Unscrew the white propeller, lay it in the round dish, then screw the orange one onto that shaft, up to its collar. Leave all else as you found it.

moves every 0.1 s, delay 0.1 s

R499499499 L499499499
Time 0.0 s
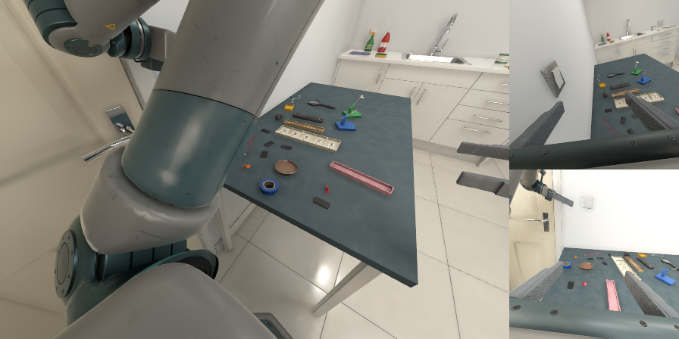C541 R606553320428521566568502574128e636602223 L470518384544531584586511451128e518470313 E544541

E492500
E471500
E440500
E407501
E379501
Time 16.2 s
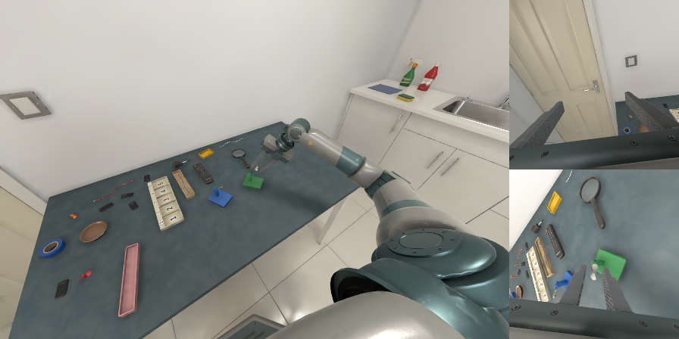C541 R503630399445582516582557492010e607600341 L345518248433531568573511567128e427469272 E472542

hold
R499499499502497499500
R500499499512481496500
R500499499524464492500
R500499499533450490500
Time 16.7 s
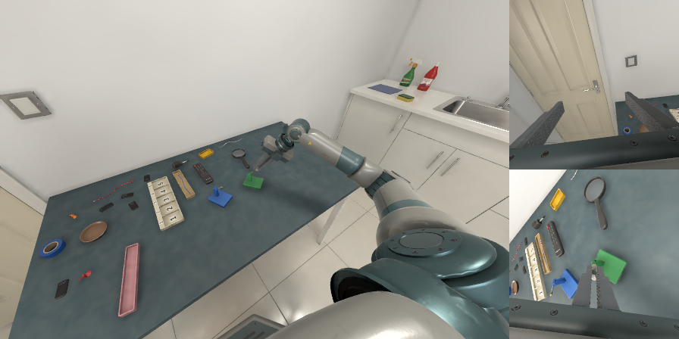C541 R503630399445582516583553513010e607599341 L345518248433531568573511567128e427469272 E472542

R500499499537445489500
R500499499538443489500
R500498499537446489532
R500498499527461492500
hold
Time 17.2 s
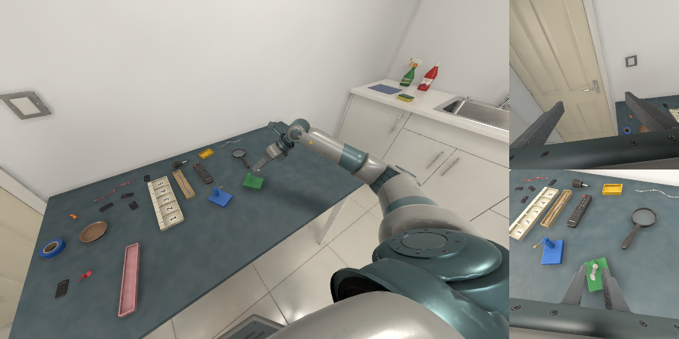C541 R503630399445582517546513588042e609595342 L345518248433531568573511567128e427469272 E472542

R499498498505492498500
R498498498
R489493496498502500500
R480488493496505501500
R477486489495507502500
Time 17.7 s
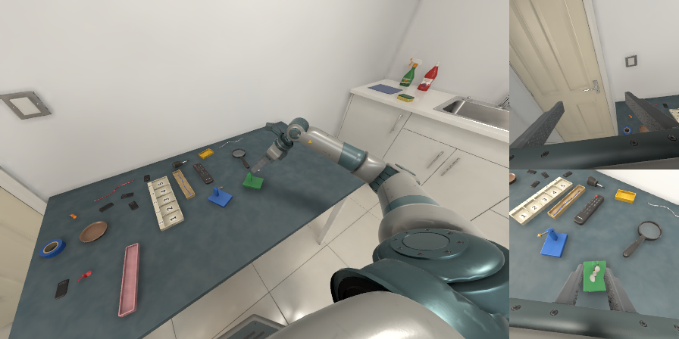C541 R500629398445582516545513589042e607595343 L345518248433531568573511567128e427469272 E472542

R480488486495508502500
R489494482495508502500
R497500479495508502500
R507507480495508502500e511506490
R514511483495509502500e515506487
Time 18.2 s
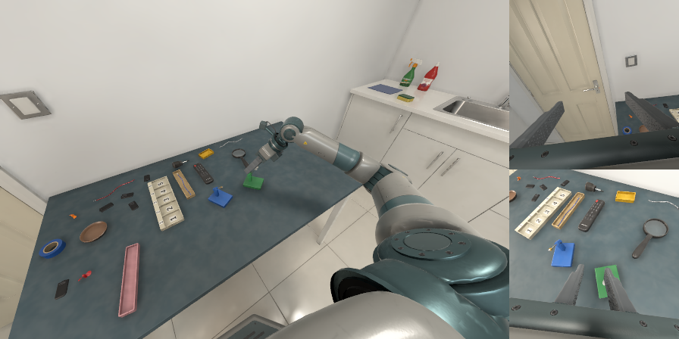C541 R497627391445582516554520582042e606596343 L346518248433531568573511567128e427469272 E472542

R517512490494509502500
R517510499494508501500
R514506509494508501500
R508501517494508501500
R499494522495508502500
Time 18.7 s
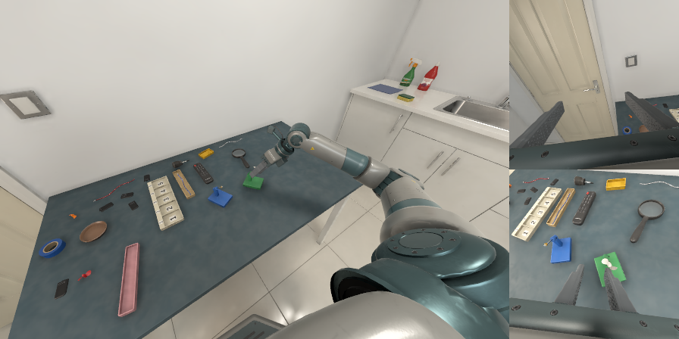C541 R503630393445582516564529571042e611597340 L345518248433531568573511567128e427469272 E472542

R491488523495508502500
R484484519495508502500
R481483512495509501500
R481485502495509501500
R485489492495509501500
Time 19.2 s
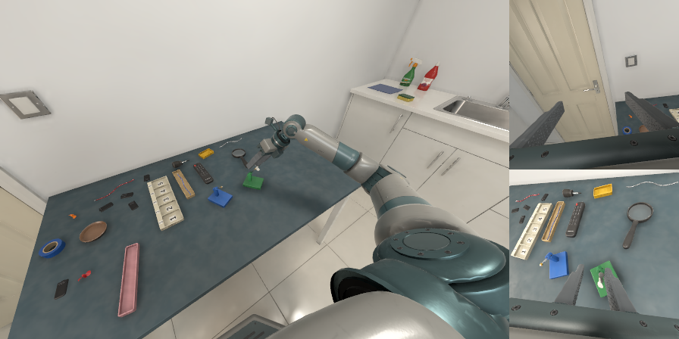C541 R497625399445582516571536560042e602597345 L345518248433531568573511567128e428469272 E472542

R491495483495508502500
R497501478495508502500
R505506477495508502500
R510510479494508502500
R515510488494508501500
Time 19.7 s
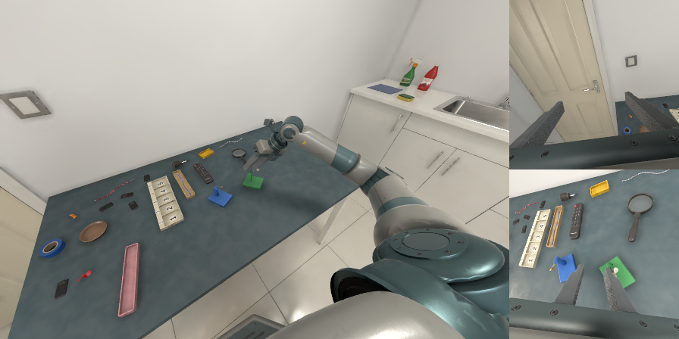C541 R497626392445582517576541550042e605599343 L346518248433531568573511567128e428469272 E472542

R515510498494508501500
R513506509494508501500
R509501519494508502500
R502495525494508502500
R496491526495508501500
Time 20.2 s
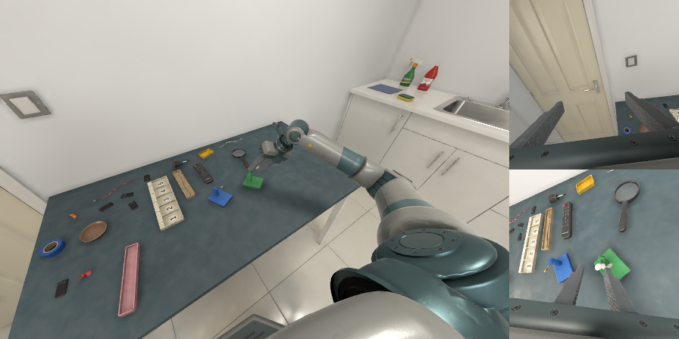C541 R501628397445582516581548535042e607599341 L345518248433531568573511567128e427469272 E472542

R489487521495508501500
R485486514495509501500
R484487503495509502500
R485489493495509502500
R489494482495508502500
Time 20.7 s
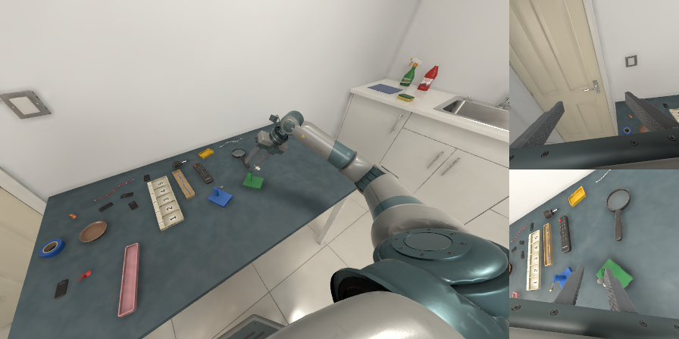C541 R496624401445582516583551522042e599599346 L345518248433531568573511567128e428469272 E472542

R494499476495508502500
R501504475495508502500
R508508479495508502500
R513509489495508501500
R515510499494508501500
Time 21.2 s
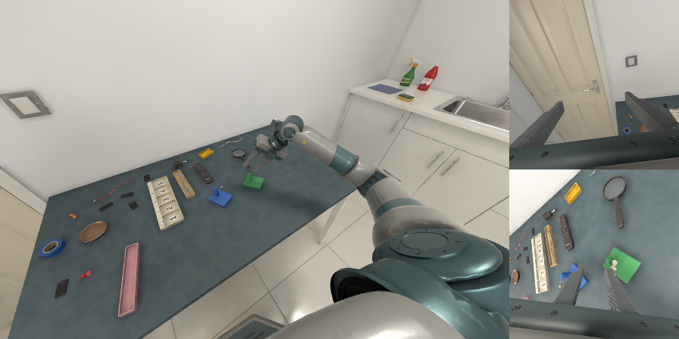C541 R497626393445582517583554509042e603601343 L346518248433531568573511567128e428469272 E472542

R515507510494508501500
R513504518494508502500
R512503516
R511504509
R508503502
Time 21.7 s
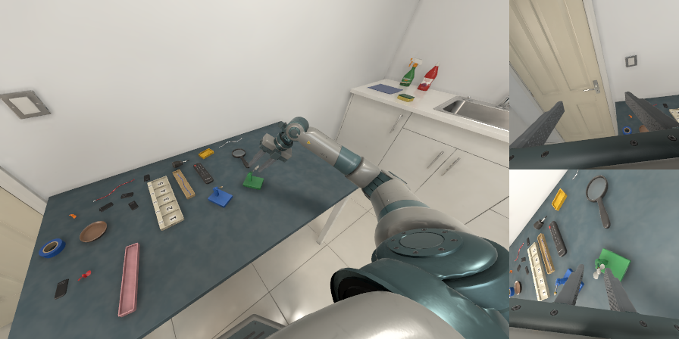C541 R503629398445582516583556497042e605601341 L345518248433531568573511567128e428469272 E472542

hold
hold
hold
hold
R494494509498503500500
R489489518497506501500
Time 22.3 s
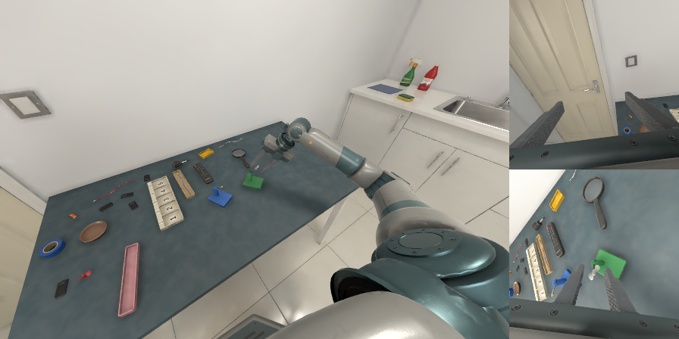C541 R503629399445582516583556496042e606600341 L345518248433531568573511567128e427469272 E472542

R485486520495508501500
R484486514495508501500
R483487502495508501500
R484489492495508502500
R487492481495509502500
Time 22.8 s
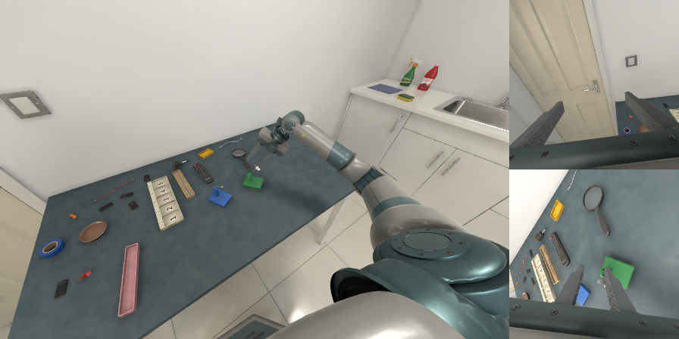C541 R498624404445582516581557484042e597600346 L345518248433531568573511567128e428469272 E472542

R491497476495509502500
R498501475495508502500
R505506480495508502500
R512508489494508502500
R516510499494508502500
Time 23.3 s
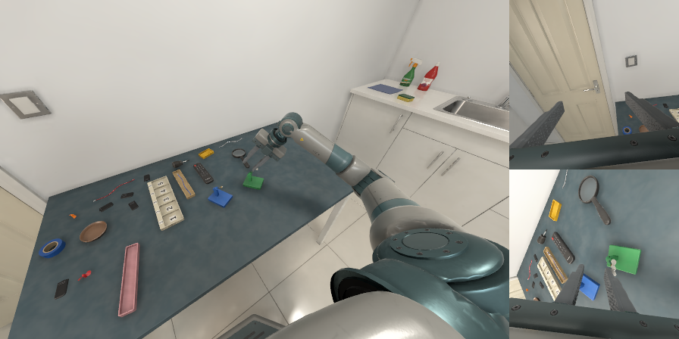C541 R497625396445582517576557468042e600603343 L346518248433531568573511567128e428469272 E472542

R518508511494508501500
R517506520494508501500
R512502525494508501500
R505497525495508502500
R497492520495509502500
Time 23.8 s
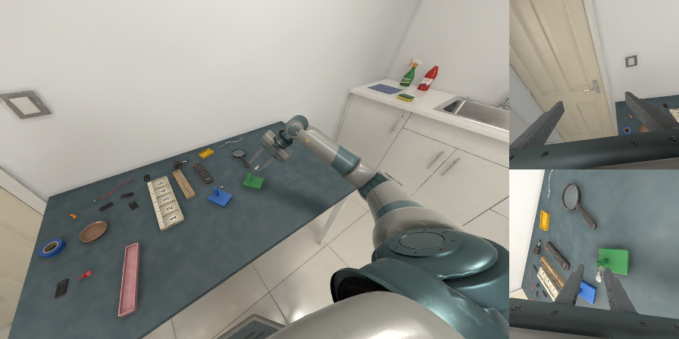C541 R502628402445582516570556456042e601602343 L345518248433531568573511567128e427469272 E472542

R490489513495509501500
R485488502495509501500
R482488492495508501500
R484491483495508502500
R488494477495508502500
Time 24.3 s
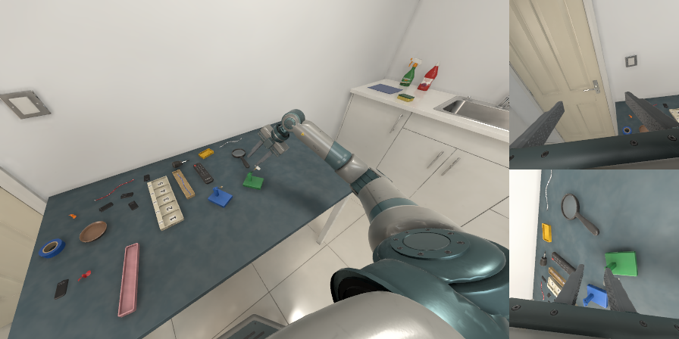C541 R498624405445582516563553444042e596602346 L345518248433531568573511567128e428469272 E472542

R496500477495508502500
R504505481495508502500
R512509489494508502500
R518511498494508501500
R521511509494508501500
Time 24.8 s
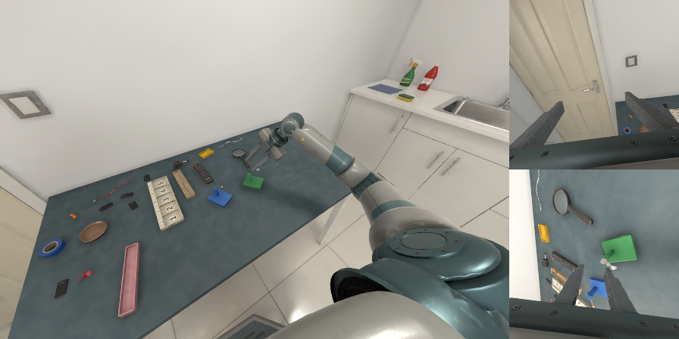C541 R498625399445582516554550432042e600604342 L346518248433531568573511567128e428469272 E472542

R521509517495508501500
R515505521495508502500
R508500522495508502500
R499494518495509502500
R491490512495509501500
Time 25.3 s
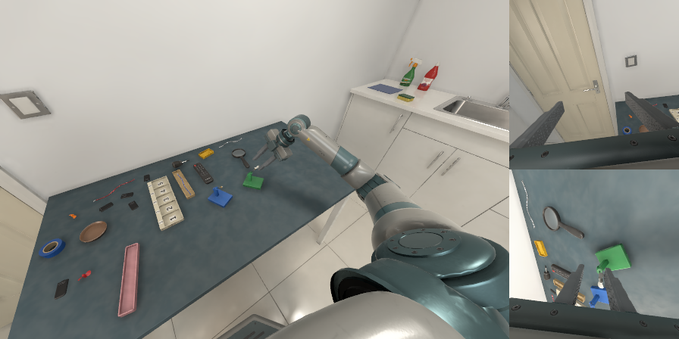C541 R505628407445582516543545422042e600604342 L345518248433531568573511567128e427469272 E472542

R484487502495509501500
R480486494495508501500
R482489485495508502500
R485492481495508502500
R495499480494508502500e498509495
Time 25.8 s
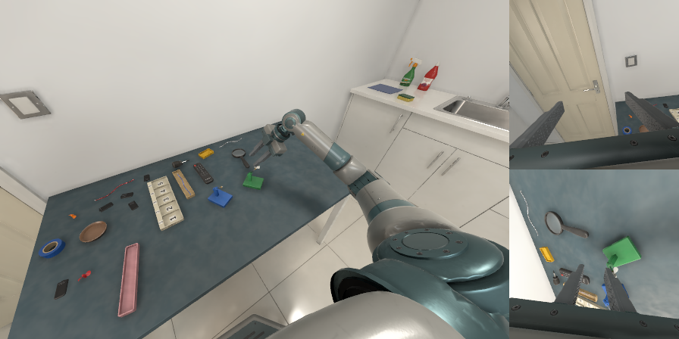C541 R498624405445582517532539414042e595605345 L345518248433531568573511567128e428469272 E472542

R504504482494508502500
R513510488494508502500
R519513493493511502500
R517511494484524504500
R511508491474538507465
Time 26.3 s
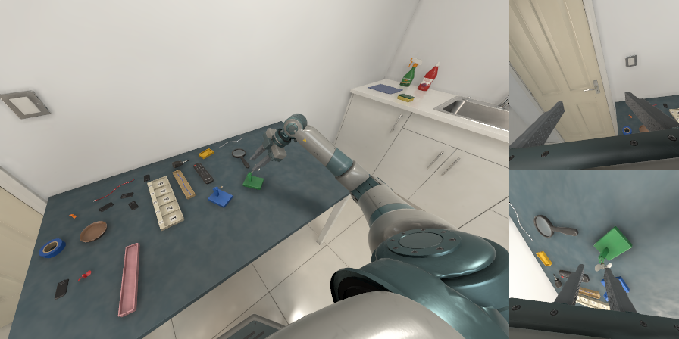C541 R502627401445582517520532407042e599608340 L346518248433531568573511567128e428469272 E472542

R504503492476534507500
R501501494486521504500
hold
R501499499500500500500
R501499499511482496500
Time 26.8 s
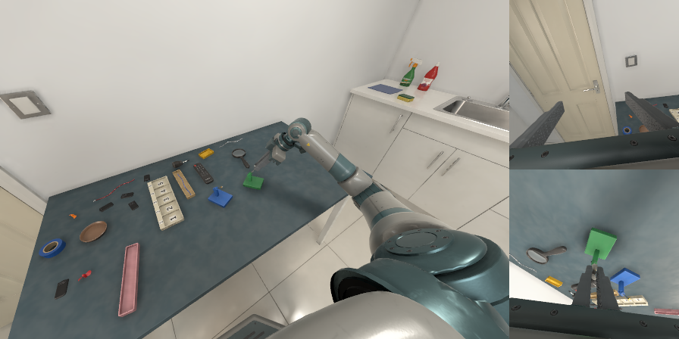C541 R504629399445582517484510402010e599611338 L345518248433531568573511567128e428469272 E472542

R501499499524463492505
R501499499535448489500
R501499499540441488500
R501499499541439487500
R501499499542438487500
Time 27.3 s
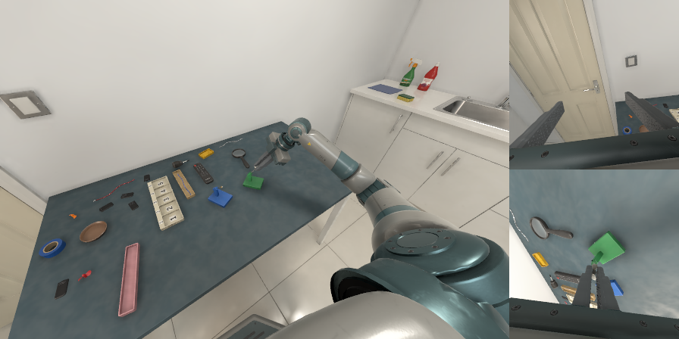C541 R504629399445582516542544421010e603605340 L345518248433531568573511567128e428469272 E472542

R501499499542438487500
R500499500542438487500
R500498500541440488500
R500497500538443488500
R501497499532453491500
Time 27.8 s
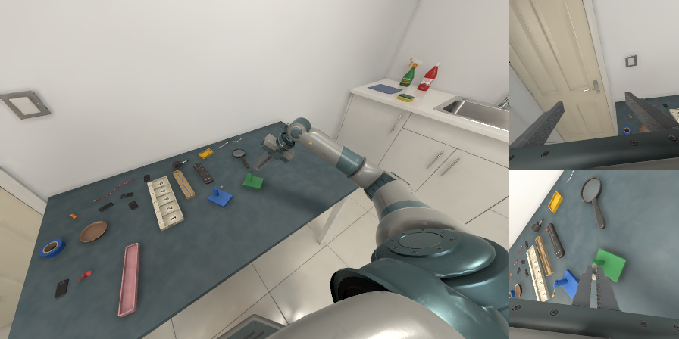C541 R504629398445582516583550524010e607599341 L345518248433531568573511567128e427469272 E472542

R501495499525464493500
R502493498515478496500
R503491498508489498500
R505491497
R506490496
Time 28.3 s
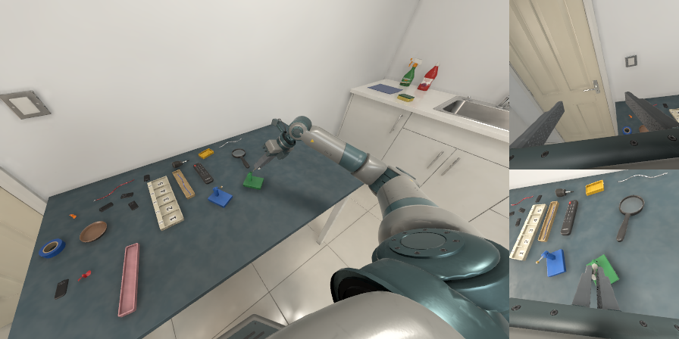C541 R505627398445582517572536560010e609596341 L345518248433531568573511567128e427469272 E472542

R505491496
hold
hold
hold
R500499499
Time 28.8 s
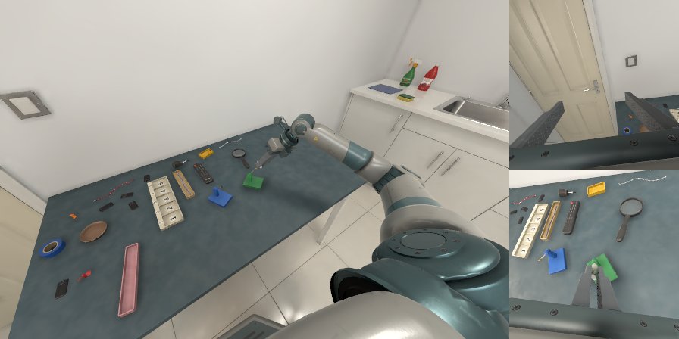C541 R506625398445582517571536560010e611594341 L345518248433531568573511567128e427469272 E472542

hold
hold
R505491497
R510483496
R513474495
R512471494
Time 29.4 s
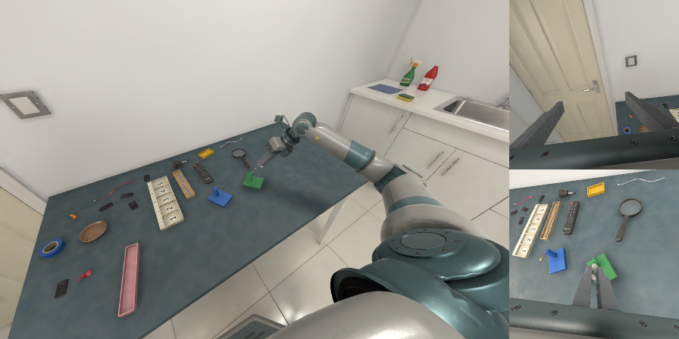C541 R509621397445582517572536560010e613592341 L345518248433531568573511567128e427469272 E472542

R508471496
R504474497
R501482498
hold
hold
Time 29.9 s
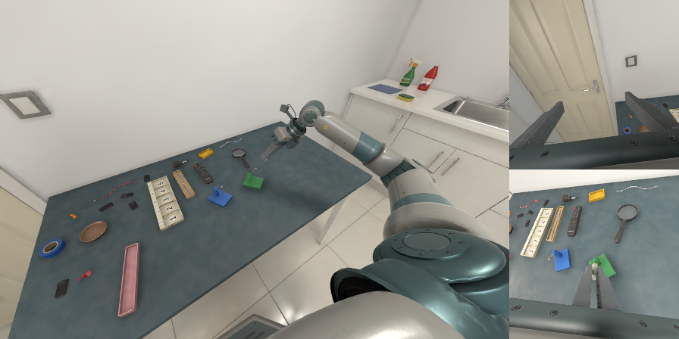C541 R511612396445582517572536560010e614588342 L345518248433531568573511567128e427469272 E472542

hold
hold
B500501502
B501504510
B503508521
B504512532
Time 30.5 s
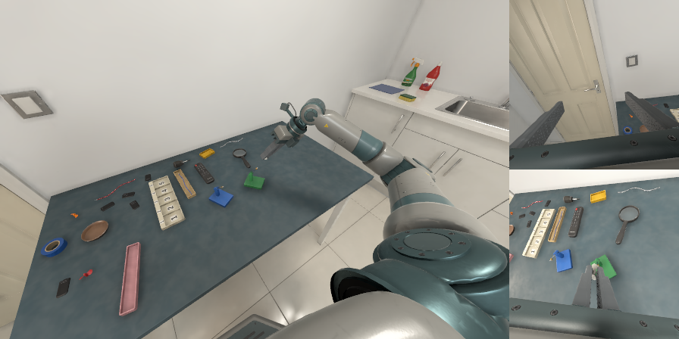C541 R511612396445582517571536560010e611588343 L345518248433530568573511567128e425469271 E472542

B505516541
B506520550
B506524559
B507526566
B507528571
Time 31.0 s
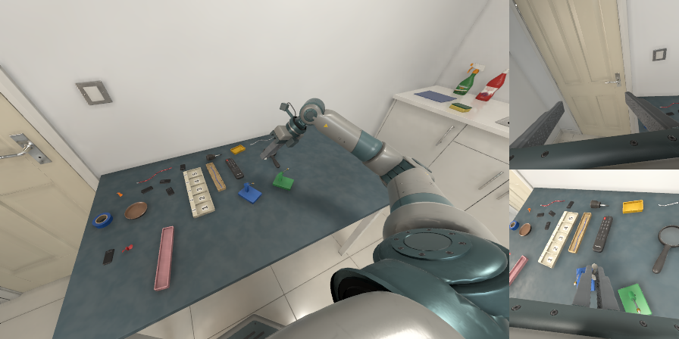C541 R511612396445582516571536560010e614588342 L345518248433531568573511567128e427469272 E472542

B508529575
B508531578
B508531579
B507531578
B507529576
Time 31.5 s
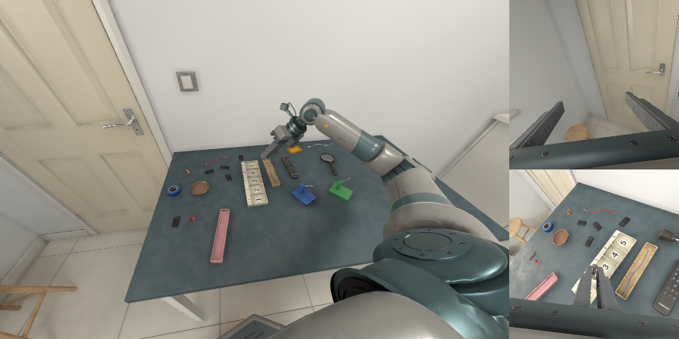C541 R511612396445582516572536560010e609588344 L345518248433531568573511567128e424469269 E472542

B507528572
B507526566
B507523559
B506520551
B505516542
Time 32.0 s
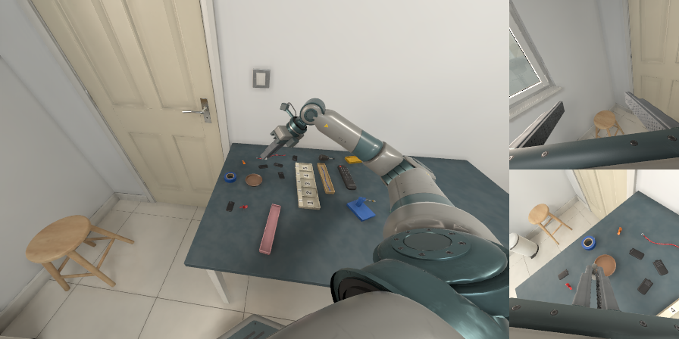C541 R511612396445582517572535560010e615588342 L346518248433531568573511567128e428469272 E472542

B503512532
B502508522
B501504511
hold
hold
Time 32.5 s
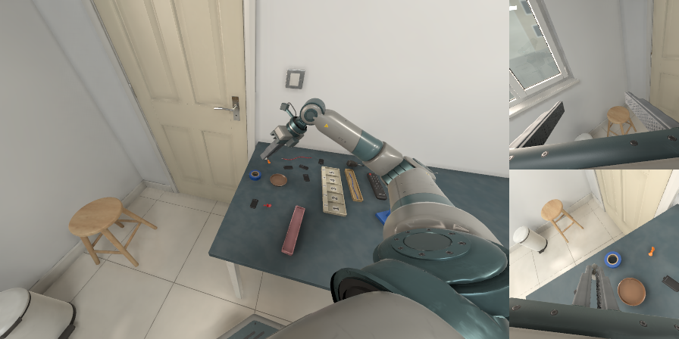C541 R511611396445582517572535560010e615588342 L346518248433531568573511567128e428469272 E472542

hold
hold
hold
hold
hold
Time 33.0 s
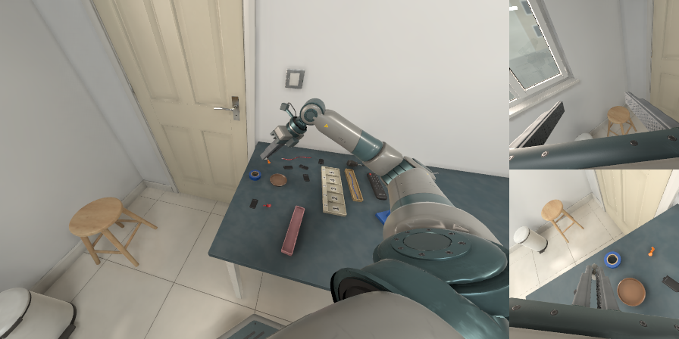C541 R511612396445582517572536560010e614588342 L345518248433531568573511567128e427469272 E472542

hold
R508508500501505496500
R516518502503511492500
R526529503504517488500
R532535505506521486500
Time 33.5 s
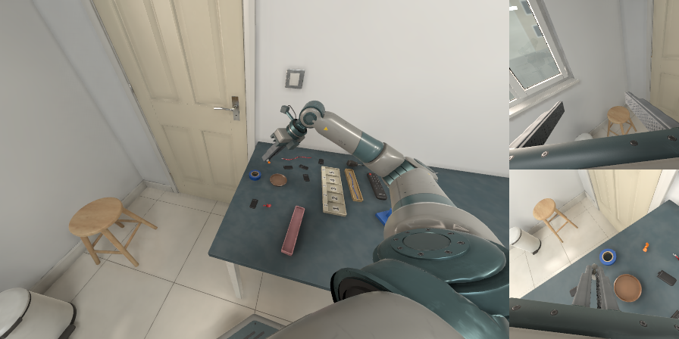C541 R515617397453585523579529553010e616587340 L345518248433531568573511567128e427469272 E472542

R534539507507524485500
R534541508508524485500
R531539509508524486500
R525537510508522488500
R516532511507517490500
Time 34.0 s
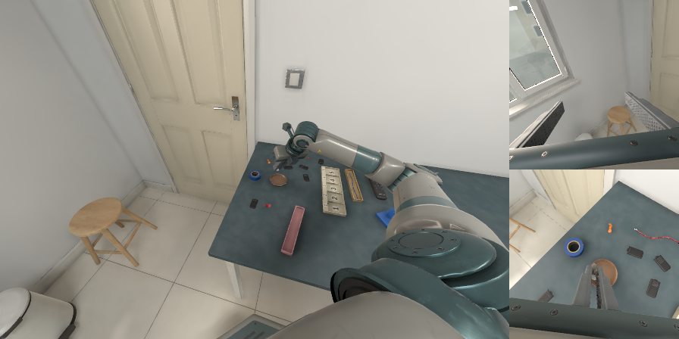C541 R530636401485588545597506522010e617592338 L345518248433531568573511567128e427469272 E472542

R509526511505512493500
R504516508503507496500
hold
R500501500501501499500
R500499499
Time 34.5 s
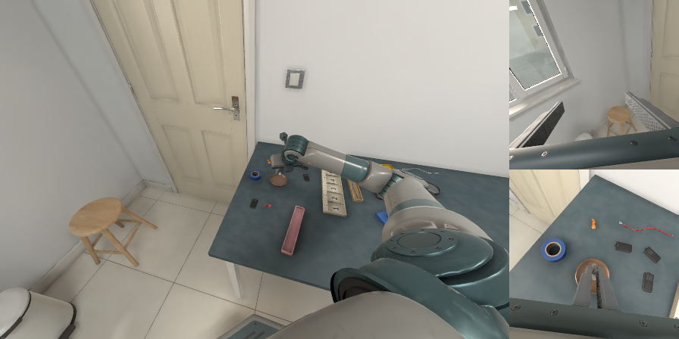C541 R531641404493587549599500514010e613597338 L345518248433531568573511567128e427469272 E472542

hold
hold
R499509499
R499519499
R500526499
R500526499
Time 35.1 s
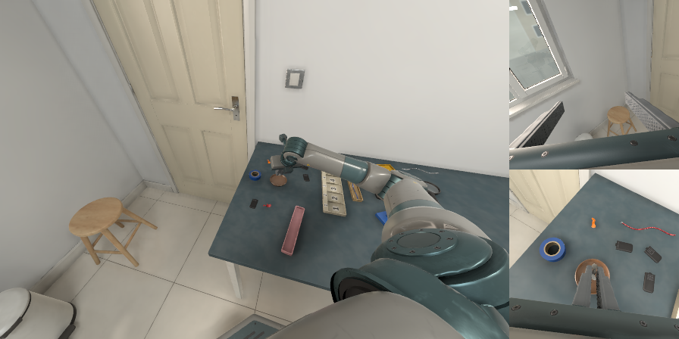C541 R531646404493587549599500514010e613599337 L345518248433531568573511567128e427469272 E472542

R500521499
R500516499
R500510499
R499506499500500500516
hold
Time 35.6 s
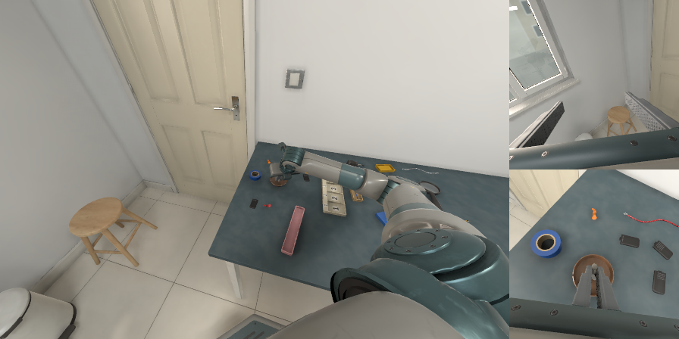C541 R531654404493587549599500514015e613601335 L345518248433531568573511567128e427469272 E472542

hold
hold
hold
hold
R500488497
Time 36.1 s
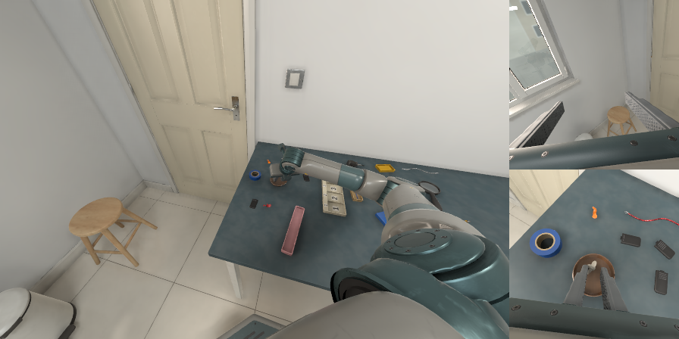C541 R531654405493587549599500514026e612602335 L345518248433531568573511567128e427469272 E472542

R500476496
R499463501496499499500
R497458510491498497500
R492461528486497496500
R487469543482496495503
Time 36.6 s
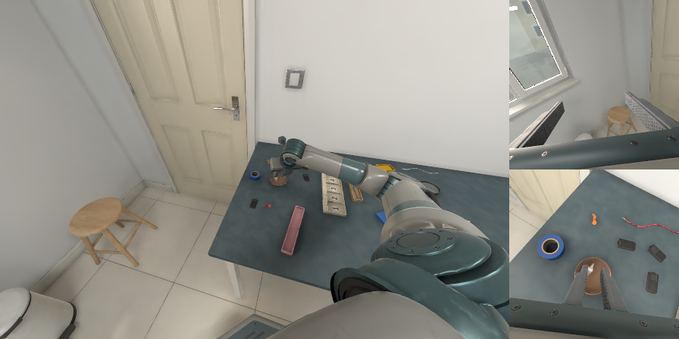C541 R530641408494591542599499516026e608597342 L345518248433531568573511567128e427469272 E472542

R484479553481495496500
R484487555481495496500
R485494552483495497500
R487498547485496497500
R488504541487496497500
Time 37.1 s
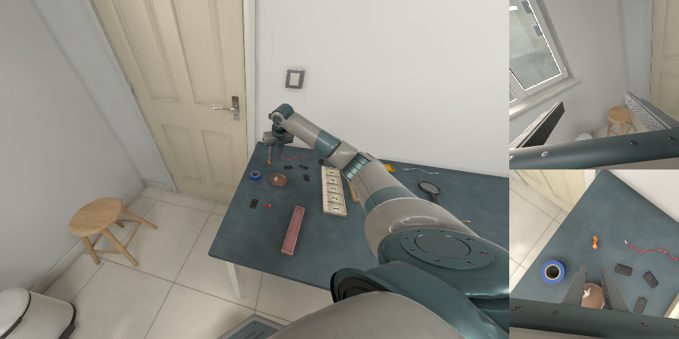C541 R525636428497598517597499523029e582589358 L346518248433531568573511567128e428469272 E472542

R490511536488497497500
R493517526491497497500
R496522515494498498500
R500520506497499498500
R501513501
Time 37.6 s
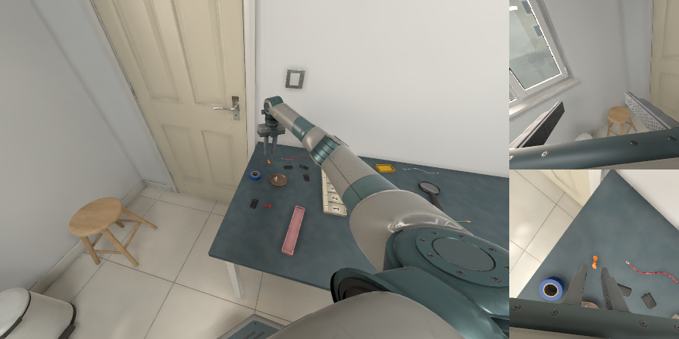C541 R522643440500600500596500527029e561582364 L346518248433531568573511567128e428469271 E472542

hold
hold
hold
hold
R500508499
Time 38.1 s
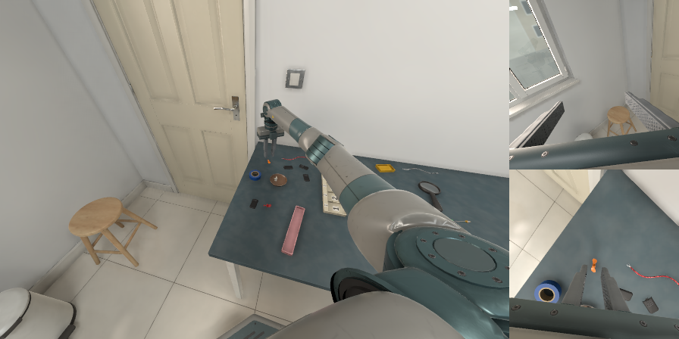C541 R522645441500600500596500527029e560582364 L346518248433531568573511567128e428469272 E472542

R500516499
R500522498
R500522498
R500519498
R500515499
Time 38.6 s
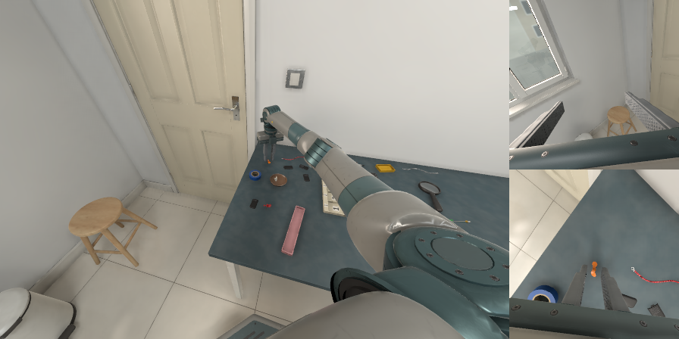C541 R522653441500600500596500527029e559585363 L346518248433531568573511567128e428469272 E472542

R500510499
R499507499500500500479
hold
hold
R501502498
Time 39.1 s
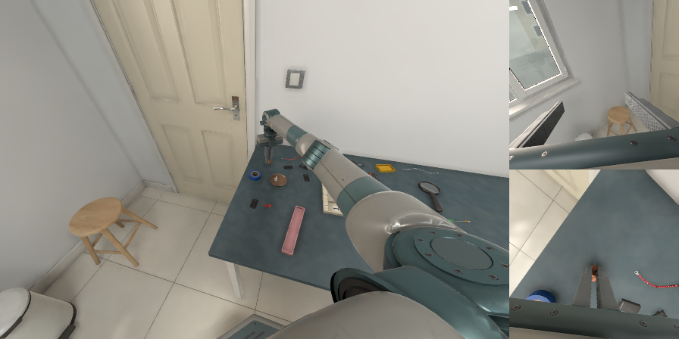C541 R522656441500600500596500527010e557586363 L346518248433531568573511567128e428469272 E472542

hold
R500501498500500500497
R500500498500500500505
R500493498
R500487498
R500485498
hold
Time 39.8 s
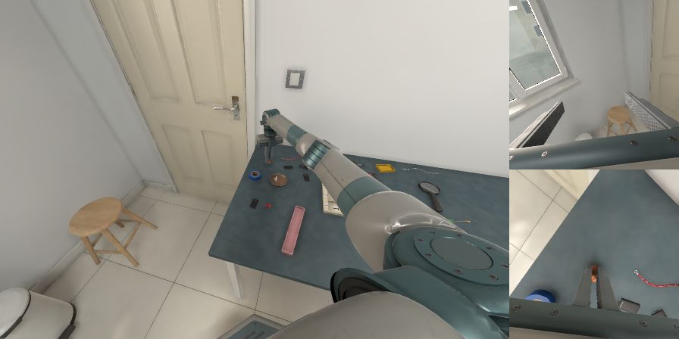C541 R522654441500600500596500527010e558585363 L346518248433531568573511567128e428469271 E472542

hold
hold
hold
R500488499
R500476497501499501500
